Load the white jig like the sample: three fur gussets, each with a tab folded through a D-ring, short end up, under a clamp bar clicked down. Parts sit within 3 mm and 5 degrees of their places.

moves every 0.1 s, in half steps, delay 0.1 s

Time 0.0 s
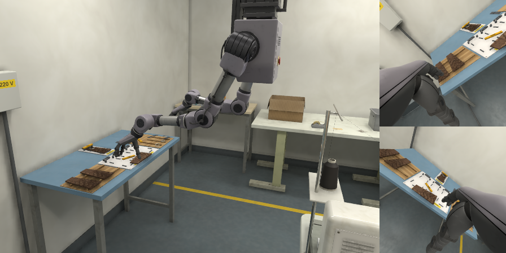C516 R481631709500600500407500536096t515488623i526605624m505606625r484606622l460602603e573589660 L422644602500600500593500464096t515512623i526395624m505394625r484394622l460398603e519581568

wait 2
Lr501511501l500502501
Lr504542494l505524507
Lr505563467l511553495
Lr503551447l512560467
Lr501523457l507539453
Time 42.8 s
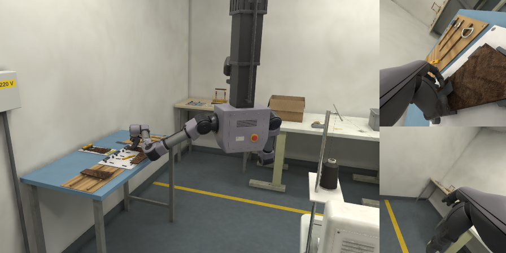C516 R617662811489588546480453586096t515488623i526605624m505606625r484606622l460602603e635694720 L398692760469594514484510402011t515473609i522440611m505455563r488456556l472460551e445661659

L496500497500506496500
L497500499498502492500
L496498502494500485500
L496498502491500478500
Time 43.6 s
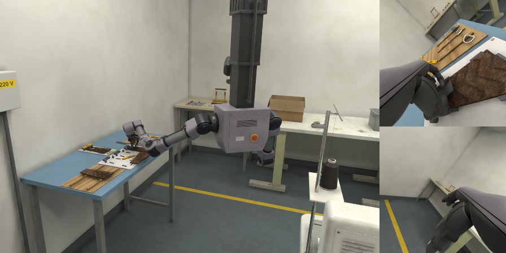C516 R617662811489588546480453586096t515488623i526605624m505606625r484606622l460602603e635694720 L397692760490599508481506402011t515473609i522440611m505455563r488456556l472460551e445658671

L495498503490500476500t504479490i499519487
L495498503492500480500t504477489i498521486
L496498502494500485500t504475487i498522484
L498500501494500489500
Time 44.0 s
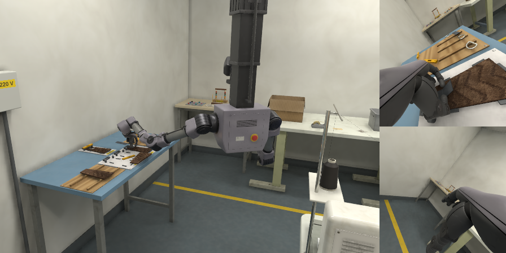C516 R617662811489588546480453586096t515488623i526605624m505606625r484606622l460602603e635694720 L397691760510600500482502402010t515473609i522440611m505455563r488456556l472460551e446654684

L500500500497500495500t504479490i499519487m500500499
Lt504483492i499516490
Lt503486494i499513492
Lt503488495i499512493
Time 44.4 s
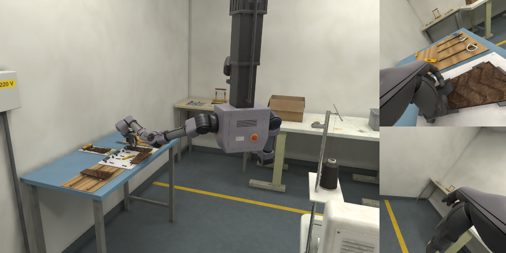C516 R617662811489588546480453586096t515488623i526605624m505606625r484606622l460602603e635694720 L397691760515599498482501402010t514473609i522440611m505455562r488456556l472460551e446652688

L498500501t502490496i499509495
Lt501497499i500503499
Lt500501500i500499500
hold
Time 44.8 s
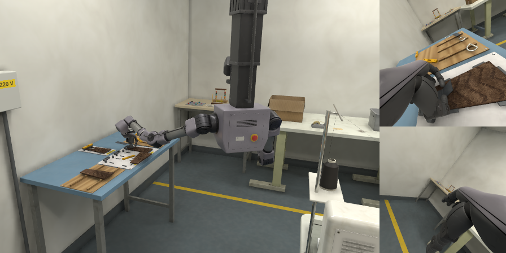C516 R617662811489588546480453586096t515488623i526605624m505606625r484606622l460602603e635694720 L397691760515599498482501402011t515473609i522440611m505455562r488456556l472460551e446651688

Lt500501500i500498500
Lt500502500i500495500m500501504r500501503l500501502
Lt501505499i501493499m500502507r500501505l500501504
Lt501508500i501491499m500501509r500501505l500501504
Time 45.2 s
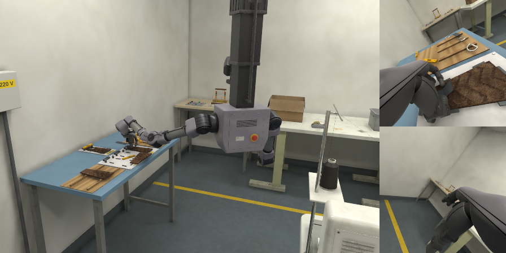C516 R617662811489588546480453586096t515488623i526605624m505606625r484606622l460602603e635694720 L397691760514599498482501402014t515475609i522436611m505456564r488457557l472460552e446651688

Li501492499r500501505l500501505
Lt500502500m500500505r500501504l500501504
Li500498500m500500503r500502504l500501504
L500492500r500502503
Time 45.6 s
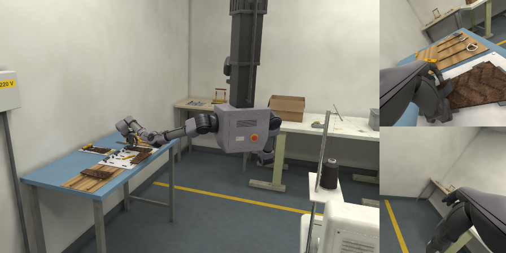C516 R617662811489588546480453586096t515488623i526605624m505606625r484606622l460602603e635694720 L397691760514599498482501402024t515481609i523427609m505457573r489459563l473462557e446651688

L500482500r500501502
L500470500
L499464503501500502500
L493466517503500510500
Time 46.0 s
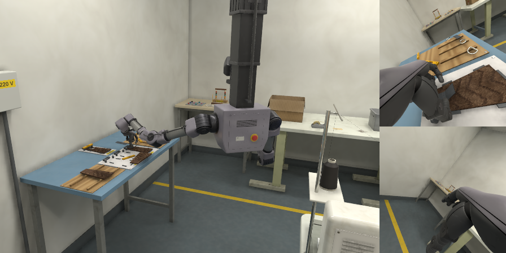C516 R617662811489588546480453586096t515488623i526605624m505606625r484606622l460602603e635694720 L397687760514599499482501402023t515480609i523427610m505457574r489460566l473462559e446651688

L490472532507500517500
L488480542507500521500
L486488543508500523500
L488492538508500520500
